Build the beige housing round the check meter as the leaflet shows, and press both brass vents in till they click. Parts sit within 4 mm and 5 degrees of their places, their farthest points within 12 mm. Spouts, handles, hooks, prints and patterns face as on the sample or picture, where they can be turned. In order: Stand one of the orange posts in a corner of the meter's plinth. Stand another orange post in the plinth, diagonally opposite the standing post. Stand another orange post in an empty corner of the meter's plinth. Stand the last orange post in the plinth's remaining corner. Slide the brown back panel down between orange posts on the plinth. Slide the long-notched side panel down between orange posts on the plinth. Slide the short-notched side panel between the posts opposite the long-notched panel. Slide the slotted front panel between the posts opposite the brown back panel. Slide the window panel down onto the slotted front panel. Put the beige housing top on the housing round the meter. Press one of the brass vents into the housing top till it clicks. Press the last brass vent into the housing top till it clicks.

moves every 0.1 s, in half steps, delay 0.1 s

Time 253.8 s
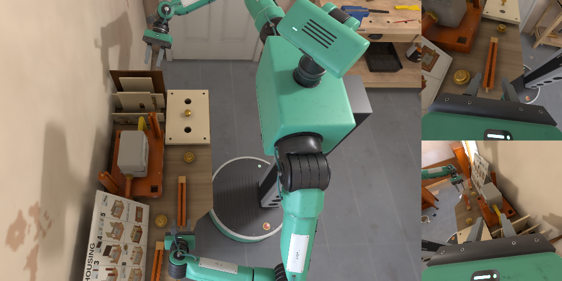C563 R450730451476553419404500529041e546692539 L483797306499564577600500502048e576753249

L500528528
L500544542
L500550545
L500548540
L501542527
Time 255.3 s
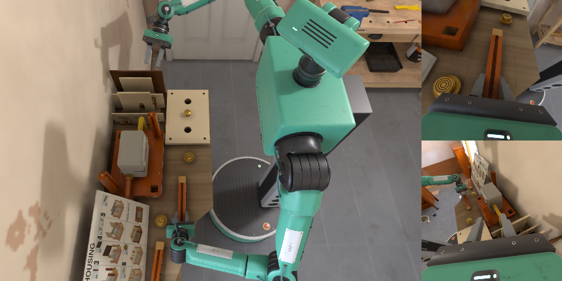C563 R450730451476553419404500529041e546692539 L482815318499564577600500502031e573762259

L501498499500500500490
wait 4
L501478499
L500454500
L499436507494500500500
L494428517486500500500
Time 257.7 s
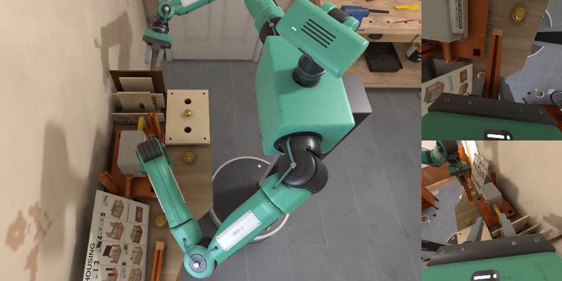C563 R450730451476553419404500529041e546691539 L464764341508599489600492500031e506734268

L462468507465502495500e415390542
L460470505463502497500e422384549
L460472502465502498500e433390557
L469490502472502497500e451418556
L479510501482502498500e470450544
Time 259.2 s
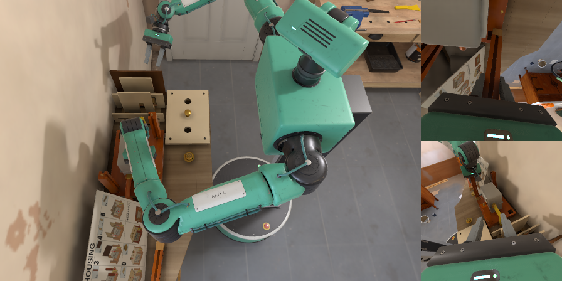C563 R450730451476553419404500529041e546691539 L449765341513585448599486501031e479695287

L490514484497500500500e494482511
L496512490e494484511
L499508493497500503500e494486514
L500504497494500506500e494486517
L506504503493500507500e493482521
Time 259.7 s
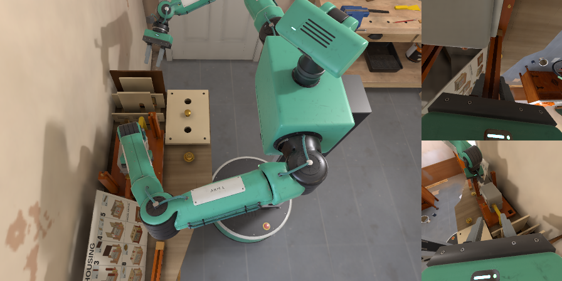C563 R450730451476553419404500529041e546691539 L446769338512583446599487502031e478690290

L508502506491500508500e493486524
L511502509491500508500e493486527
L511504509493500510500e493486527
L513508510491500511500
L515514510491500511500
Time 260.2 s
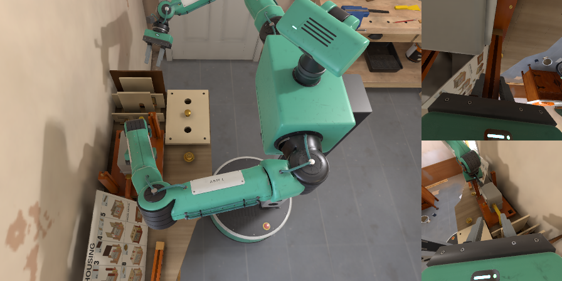C563 R451730451476553419404500529041e546691539 L448770341507580440600493503031e476686295

L515518510493500510500
L514520509494500508500
hold
L504512499
hold
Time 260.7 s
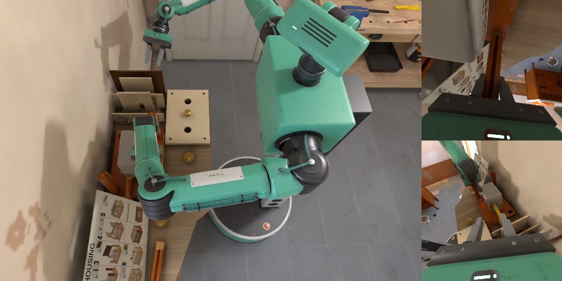C563 R451730451476553419404500529041e546691539 L451771344503575434600499503031e475687301

hold
L504522496504502501500
L504534496506504500500
L503542494506504500500
L503544494507504501500
L503540494
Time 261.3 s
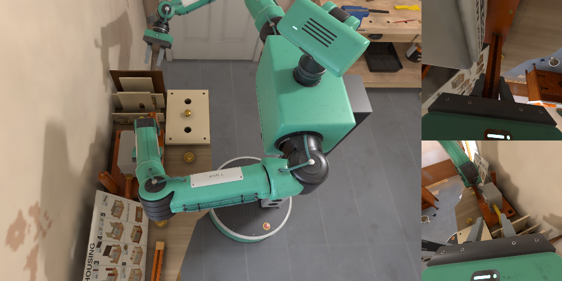C563 R451730451476553419404500529041e546691539 L451775343501576435600499502031e475689301

L503538494507502501500
L503540494
L500532494506502500500
L501518496
L501508496
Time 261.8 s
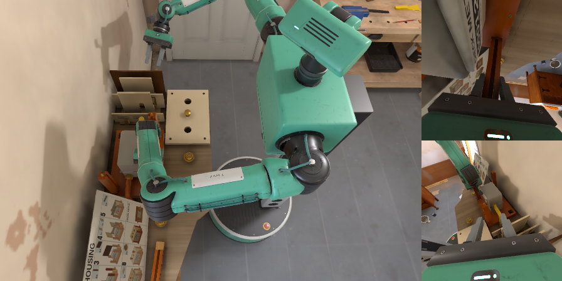C563 R451730451476553419404500529041e546692539 L451778344500577436600500501032e475691301

L501502496503502500500
L501498496503502500518
L501496496
hold
hold
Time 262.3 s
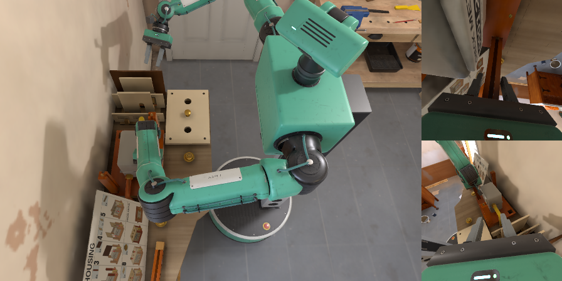C563 R450730451476553419404500529041e546691539 L451778343500577436600500500049e475690300

L503498500
hold
hold
hold
hold
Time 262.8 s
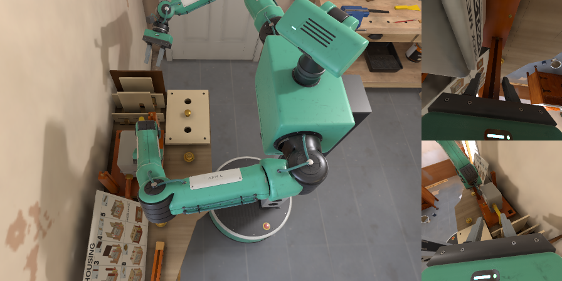C563 R450730451476553419404500529041e546691539 L451778343500578437600500500049e475690300

hold
hold
L504500496
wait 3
L501478504
L503456511499500499500
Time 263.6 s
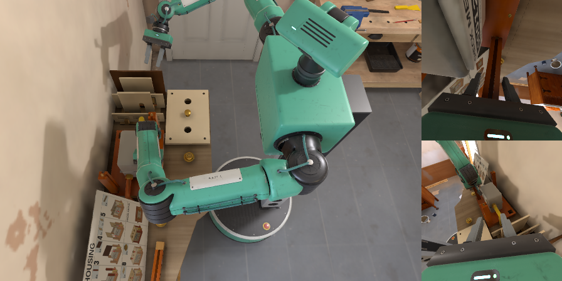C563 R450730451476553419404500529041e546691539 L451778343500578437600500500049e475690300

L503436520497500500500
L503426523e493444524
Re493500499 L498418513500500500500e496426516
L493420496506498497500e503432492
L482438462514498494500e513452445
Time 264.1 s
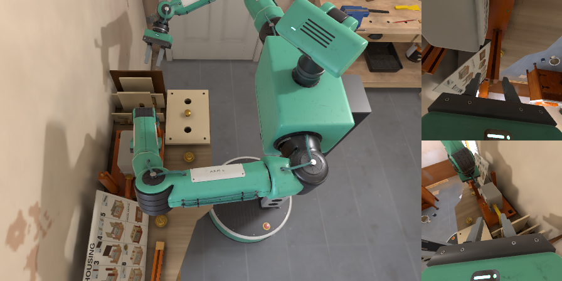C563 R450730452476553419404501529041e546691539 L451760348500577436600500499049e474678303

L471460428526498492500
L473488406531498492500
L480510402533498490500
L490532407533500490500
L495542409531500492500
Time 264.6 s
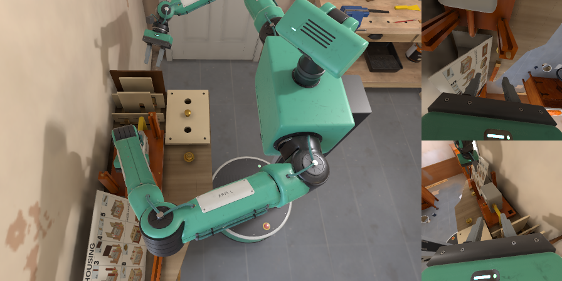C563 R450730451476553419404500529041e546691539 L444755328508590457600492500049e482672278

L500548411533500493500
L501548409533500493500
L505548408533500496500
L508546408534500498500
L512544407535500499500
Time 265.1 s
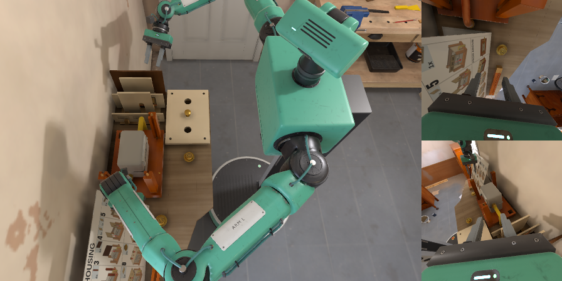C563 R450730451476553419404500529041e546691539 L444768305513598486599486496049e497681253

L515542407534498500500e573524434
L519538408535498502500
L521536410535498502500
L524536410537498503500
L524534410535498505500
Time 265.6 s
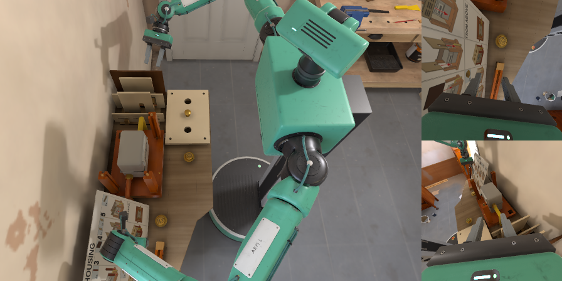C563 R451730451476553419404500529041e546691539 L448779281513597518599488494049e517688235

L524534407535498505500
L524534410537500503500
L524532410537500503500
L522532411534498503500
L524532410534498503500
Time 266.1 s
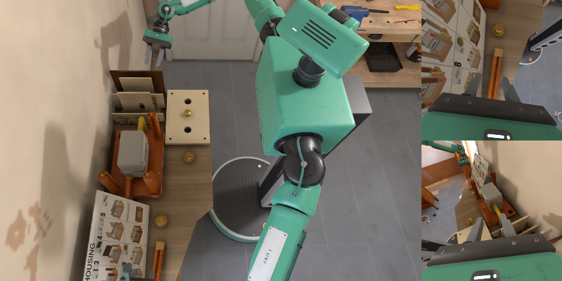C563 R450730451476553419404500529041e546691539 L453788257509586550600494492049e530696228

L525532411537498503500
L522526420534498503500
L518524429528498503500
L513516448518500502500
L512510466513500502500
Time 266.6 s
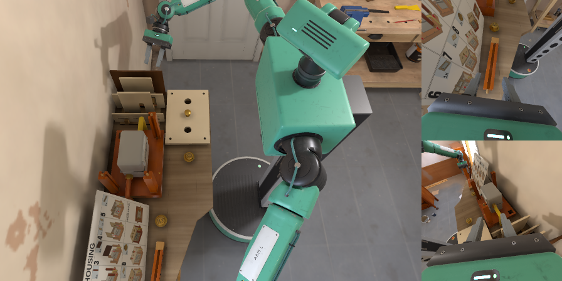C563 R450730451476553419404500529041e546691539 L458795235506568573600499493049e526710234

L507504485
hold
hold
hold
hold
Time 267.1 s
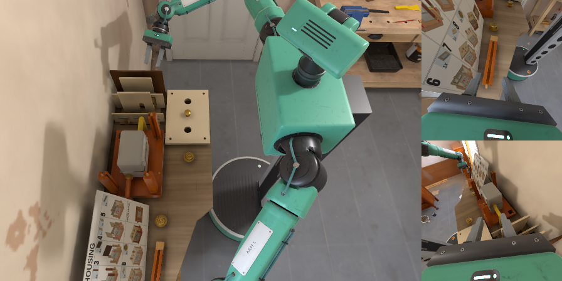C563 R451730451476553419404500529041e546691539 L459796231505565576600500493049e521717240

hold
L501496504
L503496506
hold
hold
hold
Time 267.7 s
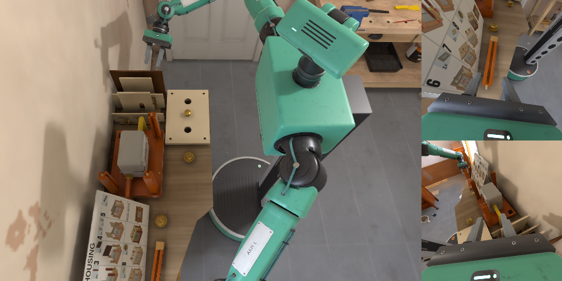C563 R450730451476553419404500529041e546691539 L459796232506565576600500493049e521716240

L501512518
L502528537503500500500
L501542552
L501548558
L501548550e487522518
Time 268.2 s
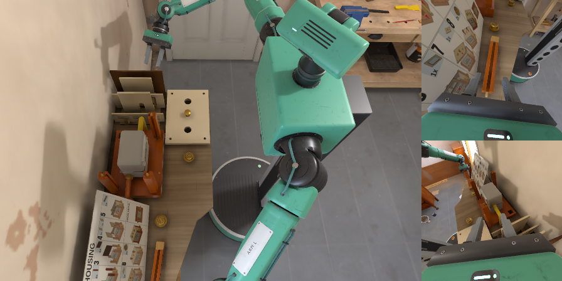C563 R450730451476553419404500529041e546691539 L458803240506564577600500493049e522719240

L502542534
L503536520
L503532514
L504518507
L503504503
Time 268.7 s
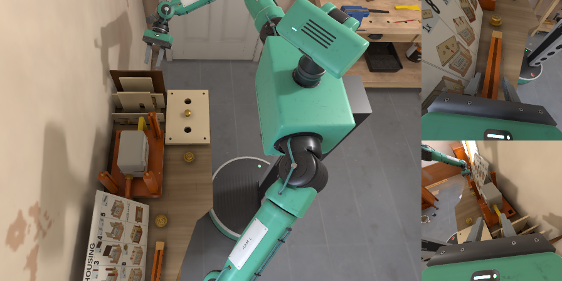C563 R450730451476553419404500529041e546691539 L458814247506564577600500493049e520725245

hold
L503498500500500500460
L501498501500500500460
L503498503500500500463
hold
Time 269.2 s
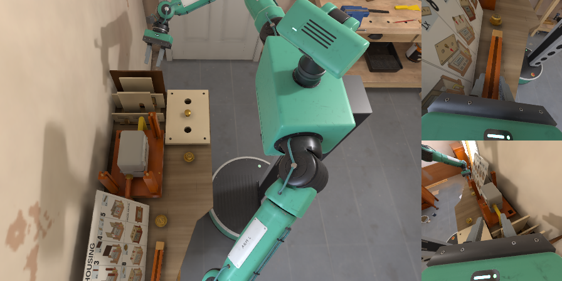C563 R451730451476553419404500529041e546691539 L458814247505564577600500493031e519726246

hold
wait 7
L503476500
L501454501
L496432510500502503500
L488420528
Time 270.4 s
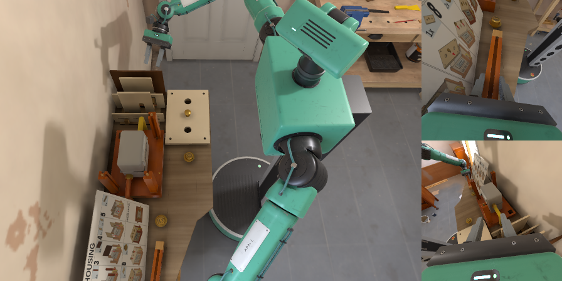C563 R450730451476553419404500529041e546691539 L458810247506564576600499493031e522721242

L477414548500504503500
L468416562499506504500
L462418570500508506500
L461418569500508506500
L463418567499506504500e486462497
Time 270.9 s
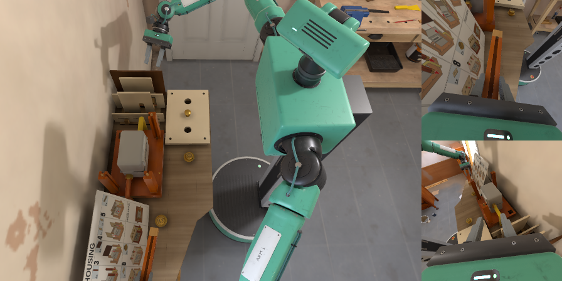C563 R450730451476553419404500529041e546691539 L452789260507566575599503488031e528707233

L465418568499506504500e479464501
L465418568500506506500
L465418568500506506500
L464420569499508504500
L462418570499508504500
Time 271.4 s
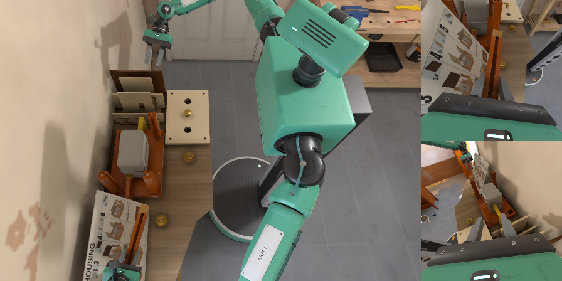C563 R450730451476553419404500529041e546691539 L442769277508568573598507483031e524698232

L464420569499506504500
L465420568499506504500
L465418570500508506500e456470526
L465422570499508507500
L467428577497508511500
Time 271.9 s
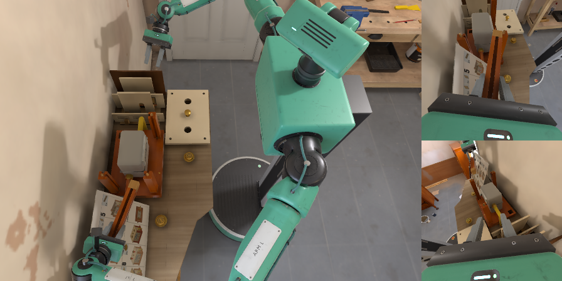C563 R450730451476553419404500529041e546691539 L432748296511570571596510476031e515691237

L468436585496510513500
L469442589494512517500
L474452593493512521500
L476462599491512525500e456474541
L479470602488514528500
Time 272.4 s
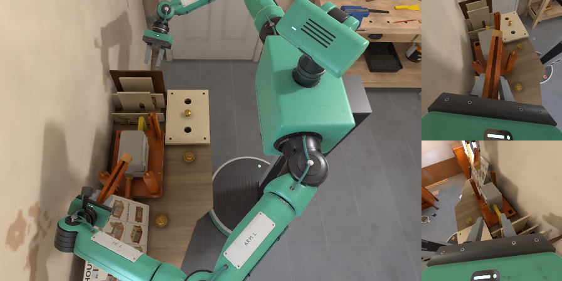C563 R450730451476553419404500529041e546691539 L423732318508575566591521466031e504685245

L483480600487516530500
L485490602486518531500
L486496597484516530500
L488498596483516531500e457474559
Re492508497 L489498595483518531500
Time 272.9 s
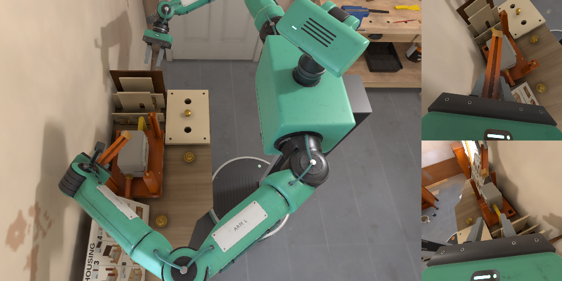C563 R450730451476553419404500529041e546690539 L417728345495583555577538449031e494679257

L489496595483518528500
L489496595483518528500
L491502593481518527500
L491498590480518528500
L491500590479518527500
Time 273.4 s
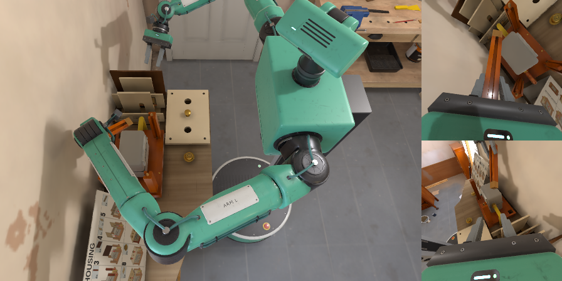C563 R450730451476553419404500529041e546691539 L414729371480589542556545431031e483671275

L489506586479518527500
L491518579479518524500
L491526571477520522500
L491534562477520522500
L492546555476520521500
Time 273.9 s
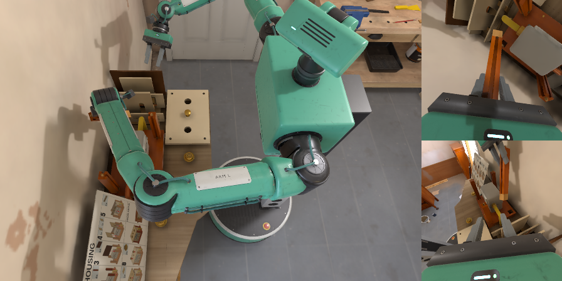C563 R450730451476553419404500529041e546691539 L410733393466590528533539414031e476667299

L494554551474520520500
L492560547474518520500
L494564542473518518500
L495566535477516514500
L497564525484512510500
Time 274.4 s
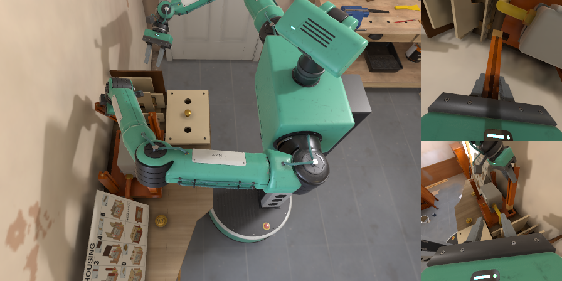C563 R450730451476553419404500529041e546691539 L407748407454588514511521403031e474671321

L500556511491506506500
L503538500497502503500
L504520496
hold
hold
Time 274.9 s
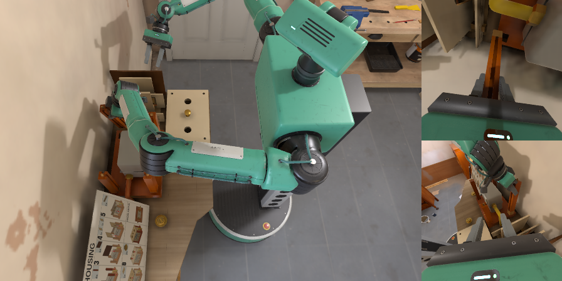C563 R450730451476553419404500529041e546691539 L406761411450586509504513401031e474679329

hold
hold
hold
L501496496
L503496494
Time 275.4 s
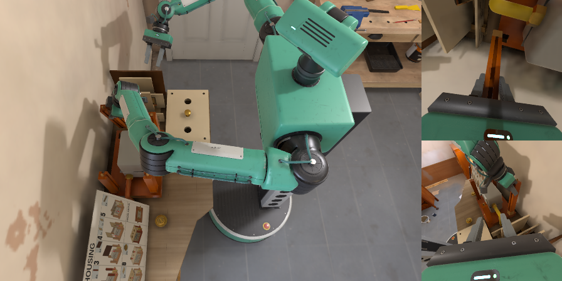C563 R450730451476553419404500529041e546691539 L406762411450586509504513401031e474679329

hold
L503496497499500501500
hold
L501498496
L499506487501500501500
